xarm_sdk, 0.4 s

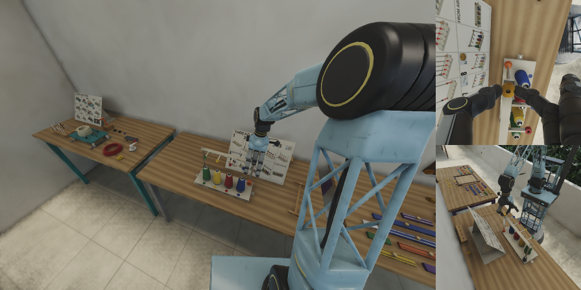R 624 15 233, 0 0 -100, -96 29 0, 19, tips 0 -22 175, 30 104 173, 0 20 177, -30 110 168. Base. Camera 26 206 827, 77 3 -64, 3 -100 0
arm.set_servo_cartesian([623.8, 15.4, 233.3, 179.8, 0.0, -107.0])
arm.set_gripper_position(107)
arm.move_thumb(0.0, -22.5, 174.6)
arm.move_index(30.3, 104.3, 172.6)
arm.move_middle(0.0, 19.9, 176.9)
arm.move_ring(-30.3, 110.3, 168.3)
base.move(0.0, 0.0, 0.0)

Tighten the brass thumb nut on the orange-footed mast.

arm.set_servo_cartesian([623.0, 15.3, 234.1, 179.8, 0.0, -146.8])
arm.set_gripper_position(23)
arm.move_thumb(0.0, 2.1, 163.8)
arm.move_index(30.3, 108.9, 169.6)
arm.move_middle(0.0, -17.9, 157.0)
arm.move_ring(-30.3, 99.4, 174.9)
